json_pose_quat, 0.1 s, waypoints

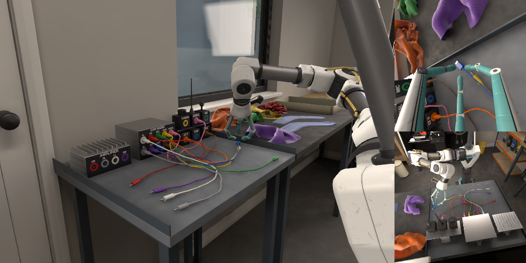R 668 -392 49, 33 -48 -81, -46 66 -59, 26, tips 0 -20 200, 17 10 200, -17 10 200. Base. Camera 88 522 357, 64 -72 -26, -75 -66 0
{"arm": {"position": [0.668, -0.392, 0.049], "rotation": [0.092, -0.286, 0.907, -0.294], "gripper": 0.026, "thumb": [0.000, -0.020, 0.200], "index": [0.017, 0.010, 0.200], "middle": [-0.017, 0.010, 0.200]}, "base": [0.000, 0.000, 0.000]}

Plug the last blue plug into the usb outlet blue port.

{"arm": {"position": [0.684, -0.411, 0.029], "rotation": [0.082, -0.261, 0.916, -0.295]}}
